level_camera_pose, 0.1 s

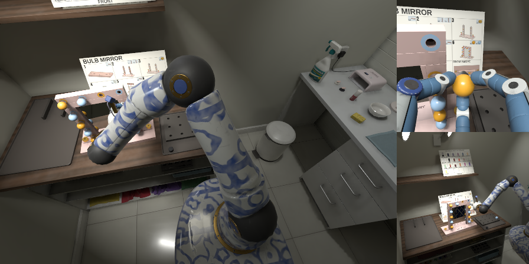R -262 496 468, 1 29 96, 91 39 -13, 23, tips 0 -18 146, 17 10 146, -17 10 146. Base. Head -10 55. Camera 755, 0 82 57, 100 0 0
R435624367501529596591539487023t500500500i500500500m500500500 B500500500 E500500

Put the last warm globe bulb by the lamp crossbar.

R422619362487512598595529509008t500510496i487492494m513493494
